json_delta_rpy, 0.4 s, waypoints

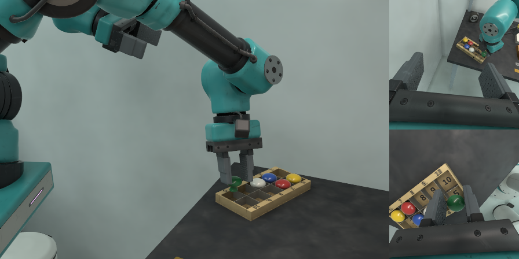R 624 -23 68, 10 -31 -94, -94 -34 1, 31. L 426 191 283, 92 -12 -36, -17 -98 -9, 94. Camera 601 -788 455, -7 93 -36, 100 7 -1

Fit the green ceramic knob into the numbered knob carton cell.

{"right": {"position": {"x": -0.3, "y": 0.3, "z": -27.4}, "rotation": {"roll": 0.0, "pitch": 0.1, "yaw": 0.1}, "grip": 0.30}, "left": {"position": {"x": 0.2, "y": 0.0, "z": -0.1}}}
